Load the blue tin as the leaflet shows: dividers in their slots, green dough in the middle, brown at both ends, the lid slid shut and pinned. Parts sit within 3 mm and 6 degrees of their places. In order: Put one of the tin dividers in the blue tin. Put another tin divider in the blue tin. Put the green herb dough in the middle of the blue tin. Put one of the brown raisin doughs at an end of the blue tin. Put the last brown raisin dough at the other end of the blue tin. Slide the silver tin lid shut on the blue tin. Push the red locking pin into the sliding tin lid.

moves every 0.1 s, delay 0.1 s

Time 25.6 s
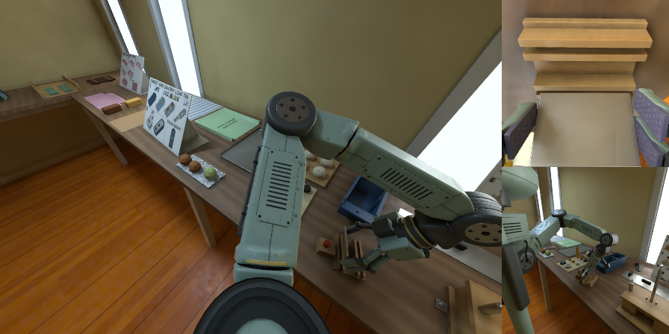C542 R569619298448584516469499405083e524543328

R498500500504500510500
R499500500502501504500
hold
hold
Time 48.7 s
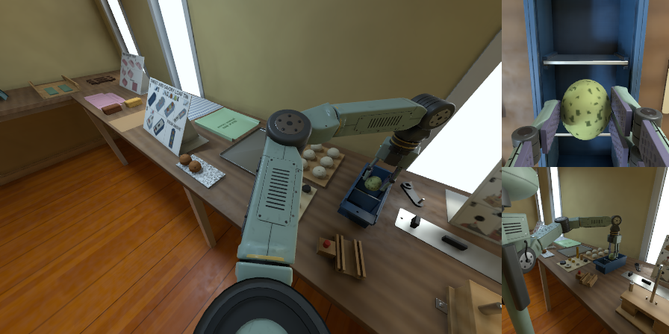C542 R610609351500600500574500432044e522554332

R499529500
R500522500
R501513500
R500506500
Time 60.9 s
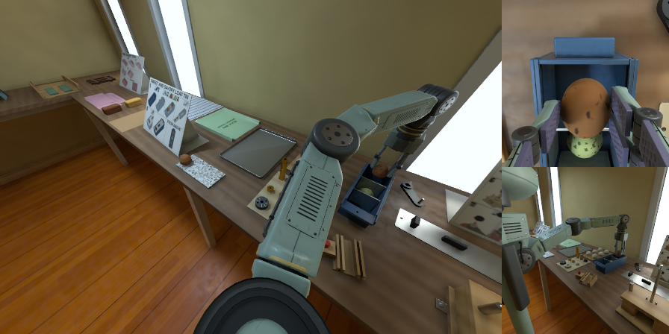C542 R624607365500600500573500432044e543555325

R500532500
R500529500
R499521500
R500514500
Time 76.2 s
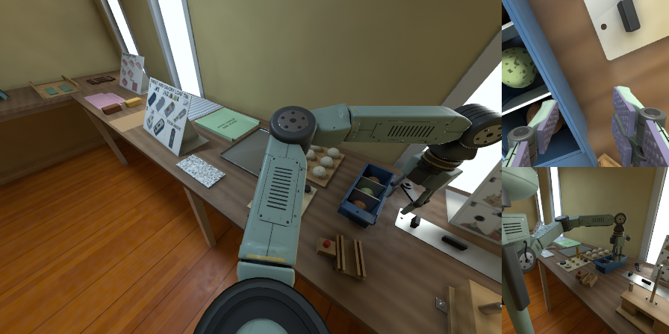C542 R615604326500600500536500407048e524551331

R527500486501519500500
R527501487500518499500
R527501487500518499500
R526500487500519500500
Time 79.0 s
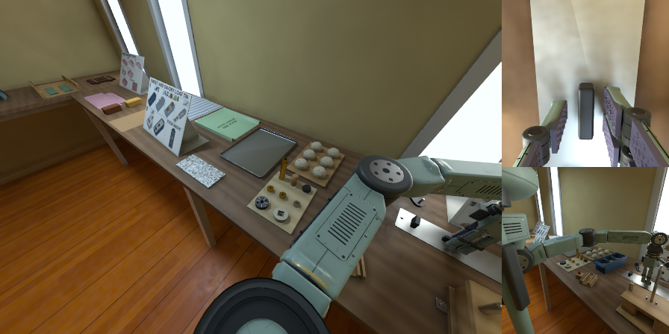C542 R658628306500600500432500426032e568569311

R500503500
R500500500
R500500500500500500468
hold
hold
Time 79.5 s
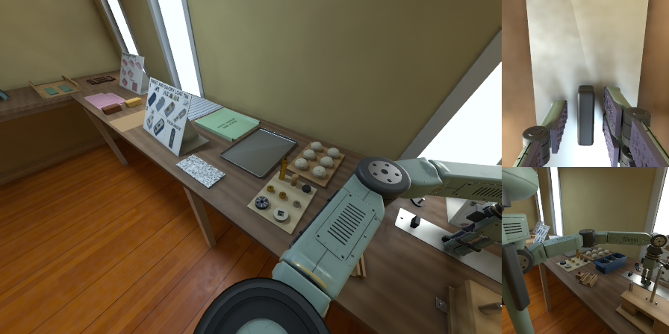C542 R658628306500600500432500426028e568570311

hold
hold
hold
hold
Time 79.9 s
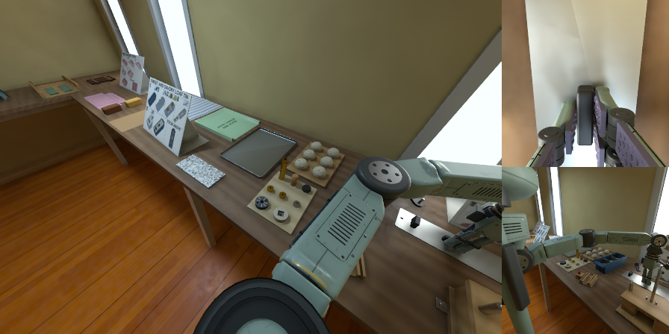C542 R658628306500600500432500426014e568570311

hold
hold
hold
R500489500
R500476500
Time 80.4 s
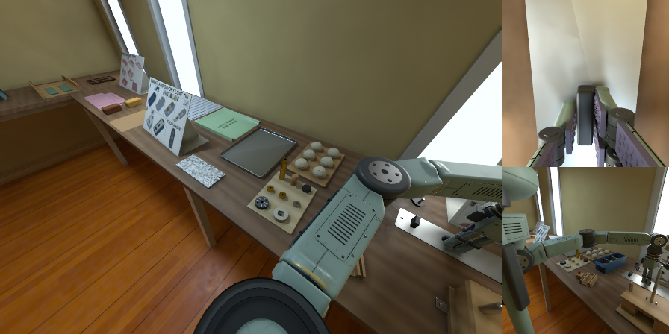C542 R658628306500600500432500426014e568569311

R499460500
R496451499500499501500
R485452498500493501500
R473459497500487500500
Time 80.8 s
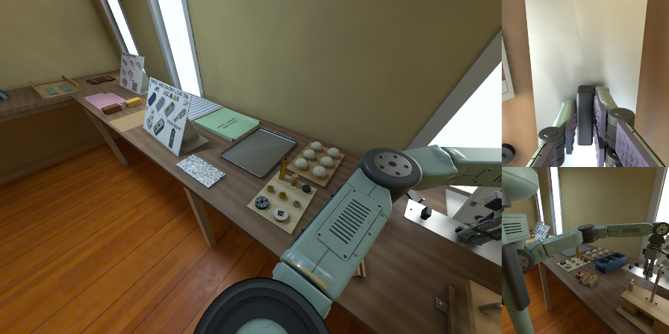C542 R656610306500600500435500424014e566560310

R463475497500484500500
R459489497499482501500
R458498496499481501500
R458500496499481501500
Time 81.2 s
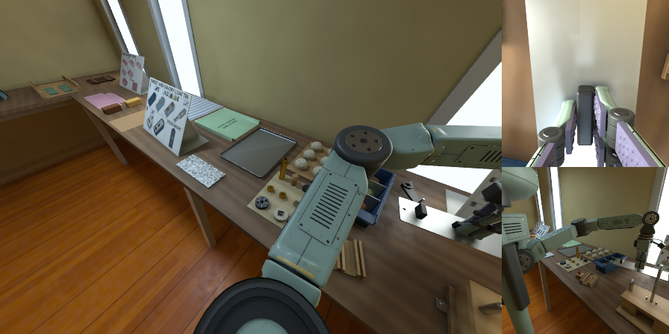C542 R642603305501600500453500412014e555555318

R457500496499481501500e465496519
R458499496500480501500e465495516
R457500496500480501500
R457500496499480501500
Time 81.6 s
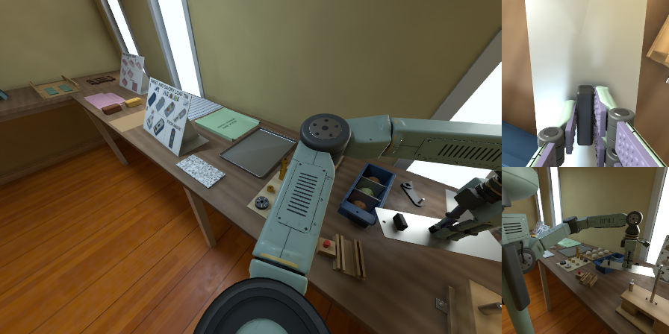C542 R625603303501600501480501402014e540553326

R457500496499481501500
R458500496499481501500
R457499496500480501500
R458499496499481501500
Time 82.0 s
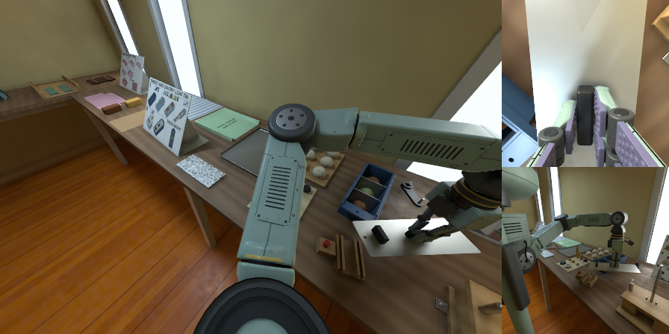C542 R605603301501600500511500401014e520548331

R458500496499481501500e463499504
R457500496499480502500e465510507
R458500496500481501500e465510505
R459500496500481501500
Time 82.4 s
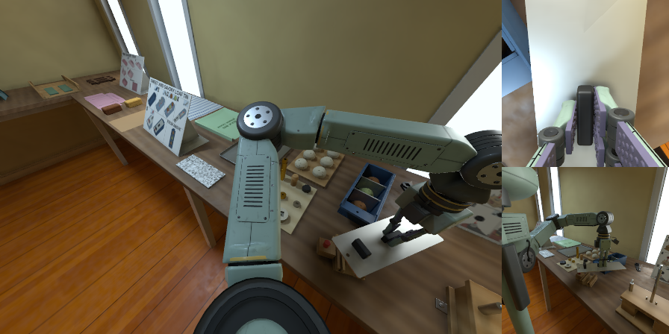C542 R590603299500600500535500406014e508549332

R458500495499480501500
R458499496499481501500
R458501496499481501500
R459505496500481501500
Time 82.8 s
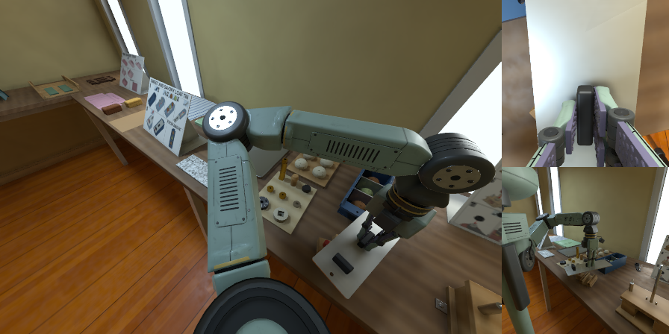C542 R572603297500600500559500419014e491549331

R468512497500485501500
R478516498499490501500
R490511499
hold
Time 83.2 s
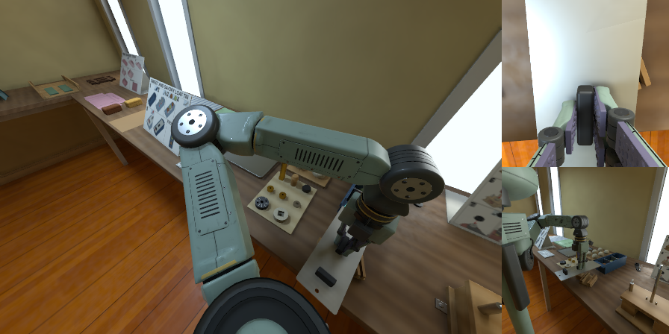C542 R560609296499600499573500432014e476549327

hold
hold
R504501504
R508503509
R511503511
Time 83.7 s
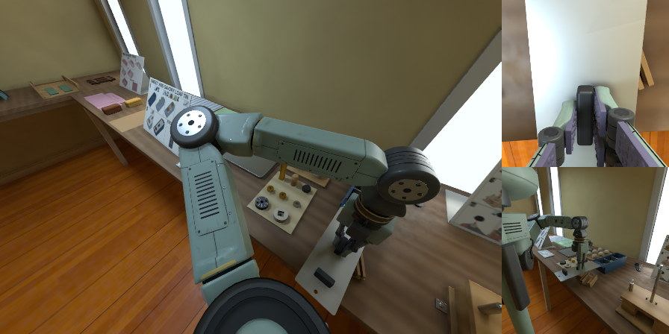C542 R561609297499600499573500432014e476549327

R511502511
R510502510
R509502509
R508502508
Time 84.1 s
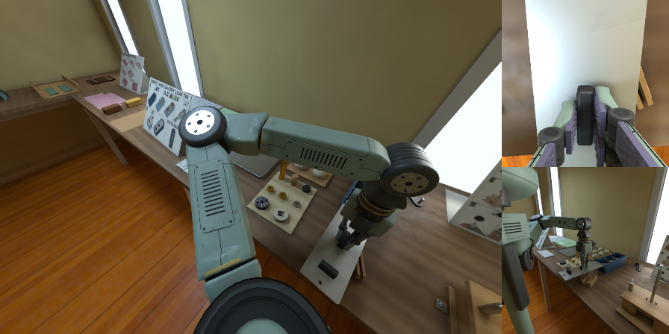C542 R566611302499600499573500432014e480550329

R507501508
R507500508
R506500507
R504500505
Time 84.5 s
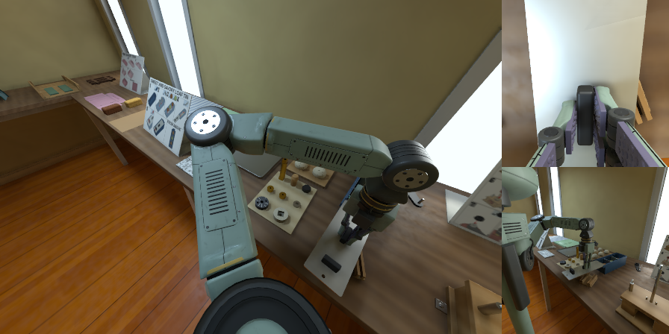C542 R568611305499600499573500432014e482550329

hold
R500499500
hold
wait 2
R507499507e505504503
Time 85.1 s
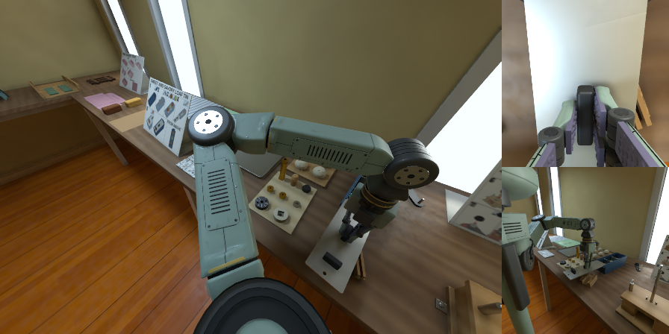C542 R569611306499600499573500432014e482551330

R514499515
R518499520501499500500
R520499521
R523499524501500499500
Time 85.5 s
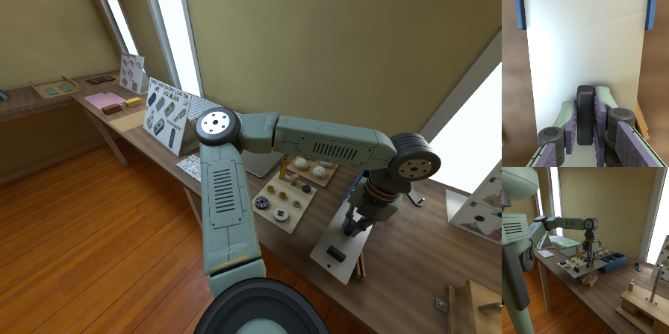C542 R575611312499600500574500433014e488552331

R526499527
R527499530
R527499530
R528499530
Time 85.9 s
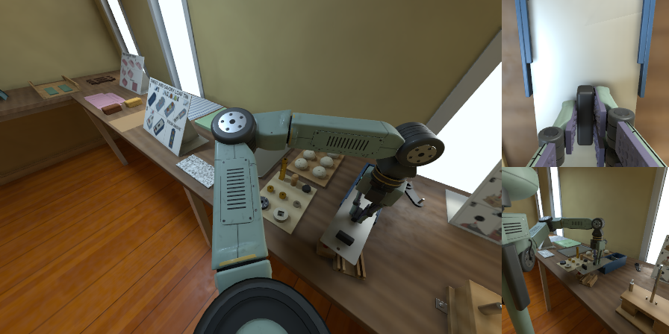C542 R584611322499600499574500432014e495553333

R528500530
R527500529
R528500530
R527500529
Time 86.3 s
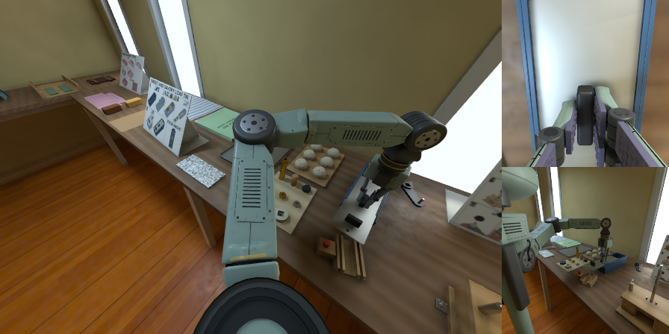C542 R597611336499600499574500432014e509555334

R526499527
R521499522
R515500515
R509499511
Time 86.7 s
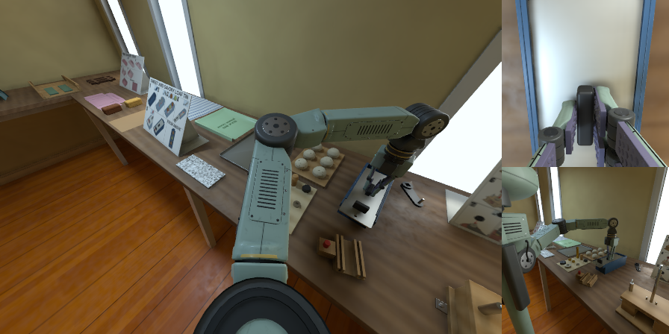C542 R606611346499600499574500432014e518556334

R507499508
R504499504
hold
hold
